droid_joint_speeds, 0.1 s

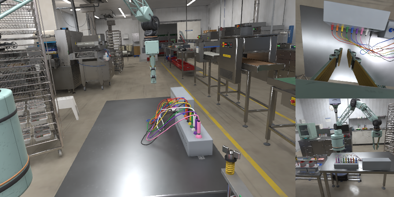R joints 44 54 80 0 46 45, 690 -641 222, 0 0 -100, -100 -1 0, 22. Torso joints 341. Base. Camera -634 -576 473, 96 -2 -27, -3 -100 -6

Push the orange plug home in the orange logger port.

done
